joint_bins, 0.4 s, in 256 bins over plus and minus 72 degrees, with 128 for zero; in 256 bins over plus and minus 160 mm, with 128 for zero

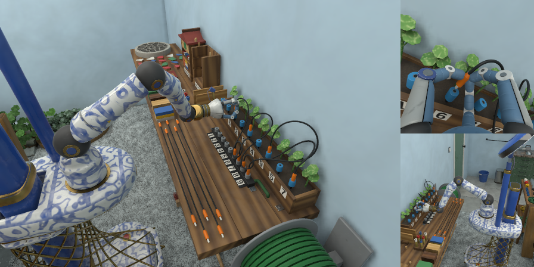R joints -2 54 24 102 18 -68 63, 747 155 160, 100 -1 -4, -1 -100 3, 6, tips 0 -14 132, 6 8 131, -5 8 131. Torso joints 519. Base. Camera 278 -726 750, 24 76 -61, 95 -32 -3

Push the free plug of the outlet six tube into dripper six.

126 129 126 128 128 125 125 11 128 128 128 128 128 128 128 128 128 128 128 128 128
